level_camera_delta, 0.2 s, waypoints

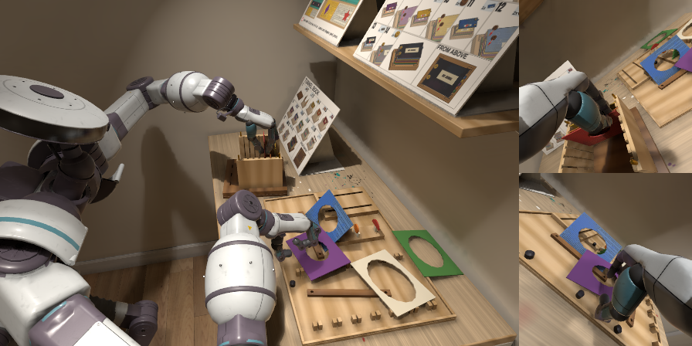R 78 699 670, 23 97 -3, 92 -21 33, 26, tips 24 26 133, 25 90 135, 9 54 92. L -10 576 1051, 11 99 4, -99 11 -9, 0, tips 21 -46 153, 30 -65 154, 6 -67 155. Base. Camera 746, -3 54 84, 100 5 0

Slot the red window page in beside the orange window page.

R500500500500500500499t500500500i500499500m500500500 L500499500501500500507t500504500i500496500m500496500
